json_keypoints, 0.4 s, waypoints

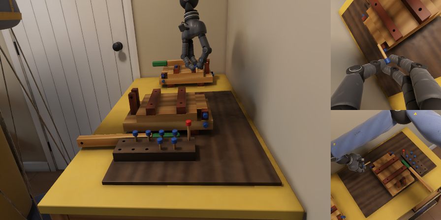R 872 -120 192, 1 -37 -93, -59 75 -30, 0, tips 0 -11 175, 15 17 178, -15 0 174. Base. Camera 605 -980 394, 12 91 -40, 98 -17 -8
{"arm": {"points": [869.9, -76.1, 303.8, 877.5, -127.5, 195.2, 865.7, -112.6, 189.1], "thumb": [0.0, -11.0, 174.8], "index": [15.2, 17.3, 177.9], "middle": [-15.2, -0.1, 174.0]}, "base": [0.0, 0.0, 0.000]}

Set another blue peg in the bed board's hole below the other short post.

{"arm": {"points": [893.3, -33.9, 242.5, 898.8, -97.1, 140.1, 886.2, -83.3, 132.9], "thumb": [0.0, 5.0, 167.2], "index": [15.2, -5.6, 167.9], "middle": [-15.2, -6.4, 170.4]}}
